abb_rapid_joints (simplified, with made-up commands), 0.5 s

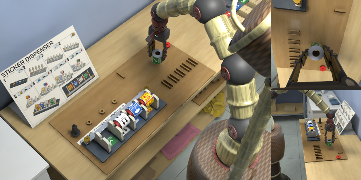R joints 27 30 22 81 0 45 62, 611 -291 100, 0 -1 -100, 100 4 0, 56. Torso joints 249. Base. Camera -101 821 1492, 38 -49 -79, -80 -60 -1
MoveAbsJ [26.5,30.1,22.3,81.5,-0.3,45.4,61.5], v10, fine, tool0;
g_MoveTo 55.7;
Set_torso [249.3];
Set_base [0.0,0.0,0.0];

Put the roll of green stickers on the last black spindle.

MoveAbsJ [15.9,24.9,23.6,86.4,-0.1,44.9,72.0], v300, fine, tool0;
g_MoveTo 47.2;
